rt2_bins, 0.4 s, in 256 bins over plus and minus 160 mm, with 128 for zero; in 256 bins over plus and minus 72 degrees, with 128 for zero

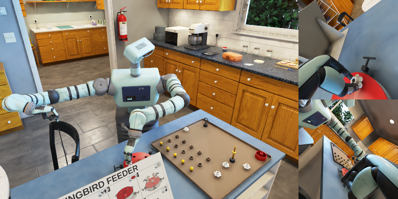R 481 -411 201, 0 43 -90, -1 90 43, 0, tips 18 37 67, 15 40 105, 5 37 63. L 651 -56 66, 1 -2 -100, -94 35 -2, 4, tips 13 -27 105, 13 -50 106, 6 -37 56. Base. Camera 1383 -22 752, -89 8 -45, 9 100 -1

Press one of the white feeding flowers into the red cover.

0 128 128 128 128 128 128 255 128 128 128 128 128 128 128 128 128 128 129 123 128 128 128 255 128 128 128 128 128 128 128 128 128 128 128 128
